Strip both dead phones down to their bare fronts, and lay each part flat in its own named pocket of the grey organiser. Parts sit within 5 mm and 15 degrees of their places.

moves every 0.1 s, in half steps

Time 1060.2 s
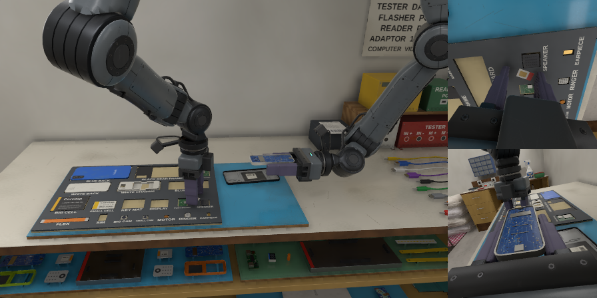C524 R527601452401499490490500599049e617525451 L483622441500600500480500402042e456518372

L502504501
hold
hold
L500502504
L501502509500496500500
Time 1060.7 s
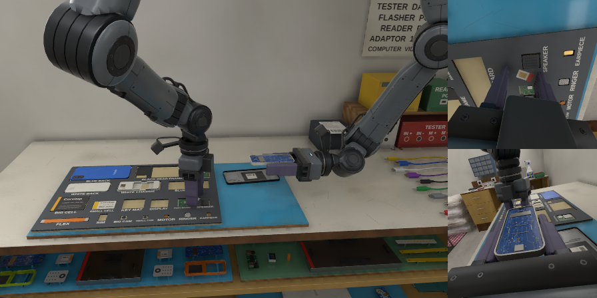C524 R527601452401499490490500599049e617525451 L483622441500600500480500402042e456518372

L499502513500488500500
L498502514503480499500
L497502507500476500500
L496502505500476500500
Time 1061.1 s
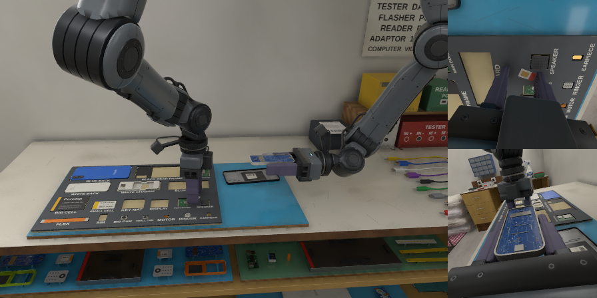C524 R527601452401499490490500599049e617525451 L482622443500600500493500400042e459519373

L496502509500474500500
L496502509500476500500
L497502512500484500500
L498502514
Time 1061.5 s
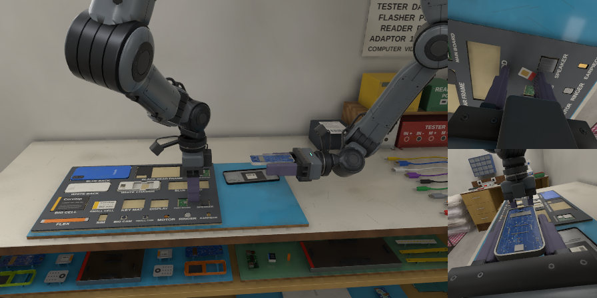C524 R527601452401499490490500599049e617525451 L482622445500600499509499400041e463521373

L496502520
L495502526503500499500
L496502529
L499502523
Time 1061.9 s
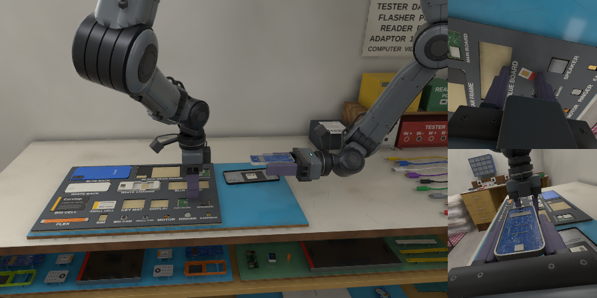C524 R527601452401499490490500599049e617525451 L481622450500600500510500401042e463522376

L499502523
L498502519
L499502513
L499502506
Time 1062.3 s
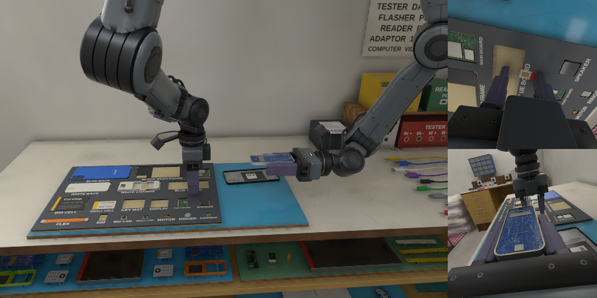C524 R527601452401499490490500599049e617525451 L481622454500600500510500401042e464523380

L499502506
L499502506
L499502506
L498502504
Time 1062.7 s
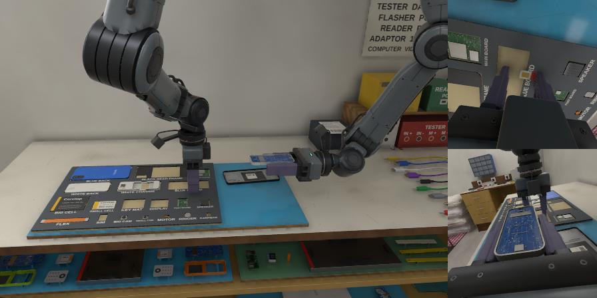C524 R527601452401499490490500599049e617525451 L481622456500600500510500401042e464523381

hold
hold
L501500498
L500496496
L500490496
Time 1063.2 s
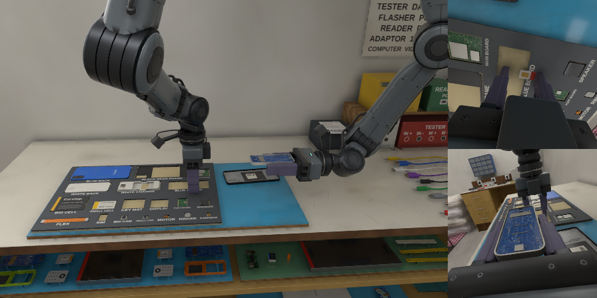C524 R527601452401499490490500599049e617525451 L481622456500600500510500401042e464523380

L499486497500502500481
L499488502500504500500
L499492502500508500500
L499496502500518500500
